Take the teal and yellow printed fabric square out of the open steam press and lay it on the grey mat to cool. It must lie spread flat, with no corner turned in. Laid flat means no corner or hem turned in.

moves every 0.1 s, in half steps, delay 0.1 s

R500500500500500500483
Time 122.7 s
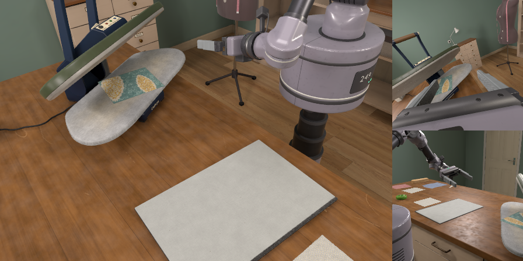C539 R504603478446528580584516551110e577533473

R487502505507496495500
R469506513518488490465
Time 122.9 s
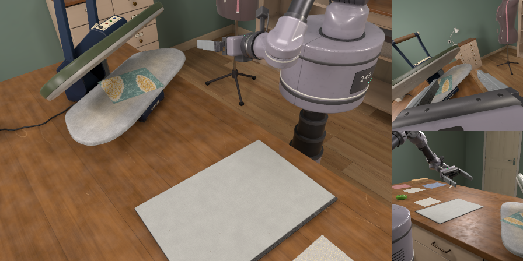C539 R503603478446528580584515552110e577533473

R458510518522482486500
R456510519524482485460
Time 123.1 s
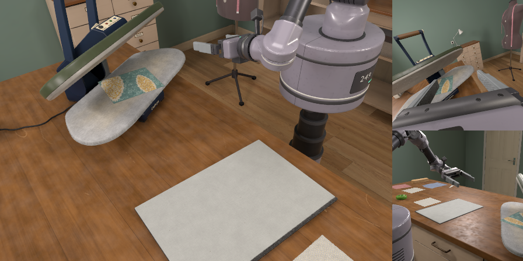C539 R499604480443524579582507557100e576534473

R458512518526482485471
R459514515525482483500
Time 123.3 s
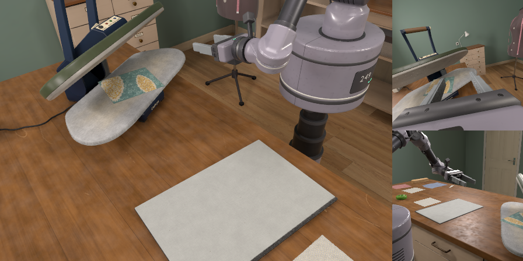C539 R494605482439520577578496562061e574536474

R460514514524482484500
R463516515524484484500
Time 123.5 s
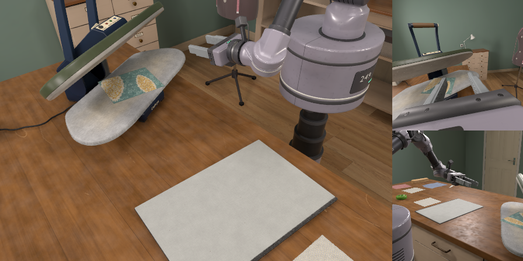C539 R491606483437518575574488566060e571537475

R465518515525484483500
R466518512525484483500
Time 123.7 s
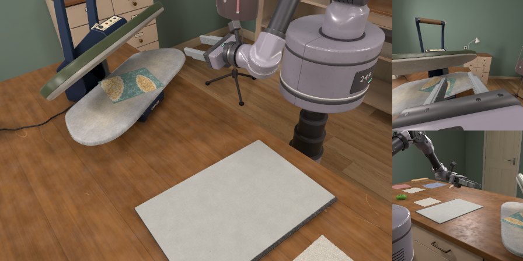C539 R486608485433515572568474569060e569539475

R467518514525484483500
R469520513525484483500
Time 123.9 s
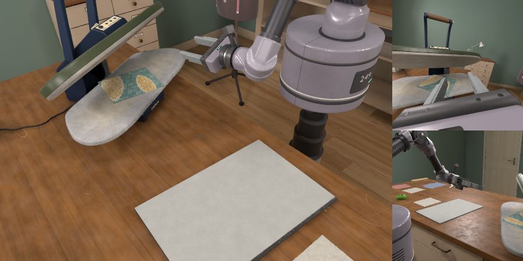C539 R482610487429513570562463569060e567541476

R470522512524484484500
R472524510524484484500
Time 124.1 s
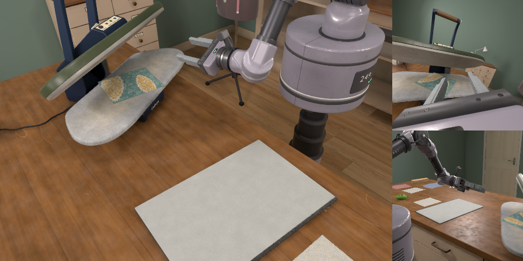C539 R478612488426511567555452569060e565542477

R474524511525484481500
R474526511525484481500
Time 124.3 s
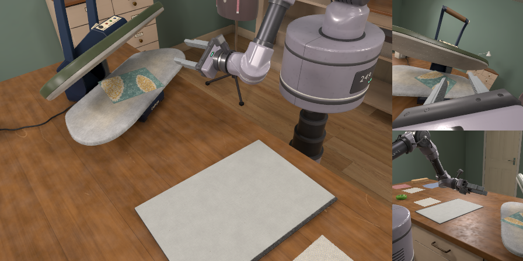C539 R475615490423510563547442567060e563544478

R476528510525484481500
R479530511525486483500
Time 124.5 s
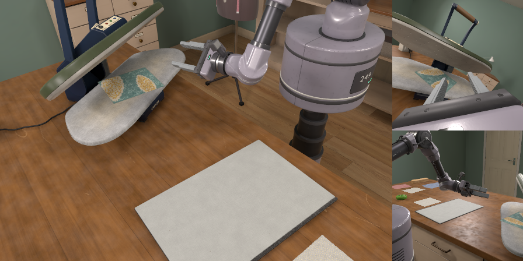C539 R473617491421510560541435564060e561545479

R480530510524486484500
R482532510523484482500
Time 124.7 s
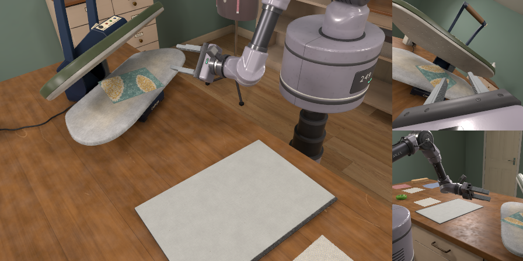C539 R470621492418510557533426559060e559547480

R484534509525484481500
R485534511525486481500
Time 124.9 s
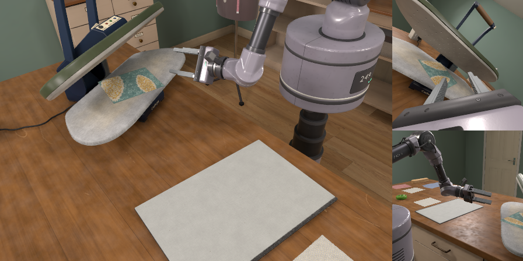C539 R468624493416511553524419554060e557548481

R485536511523486482500
R487538510523484482500
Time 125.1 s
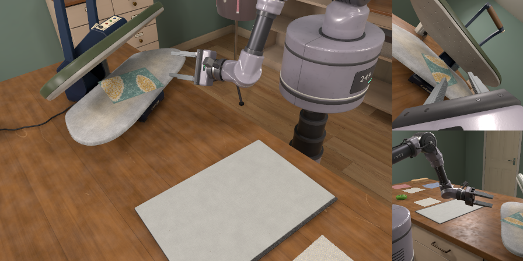C539 R466629494414512549513412545060e556550483

R490538508525484481500
R492538508525484481500
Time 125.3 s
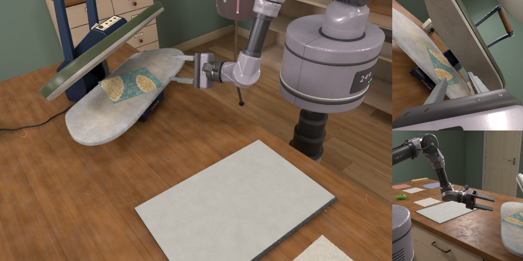C539 R465633496412514545504407537060e554551484

R493542509522484480500
R496542510522484480500
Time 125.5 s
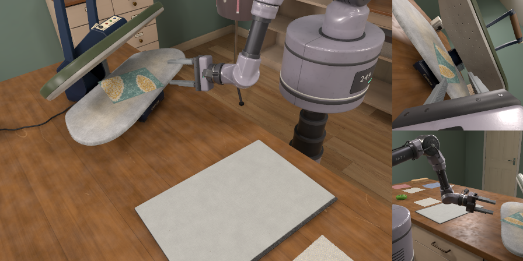C539 R464638496410517541495404528060e552553485

R498542510523484482500
R500544511523484482500
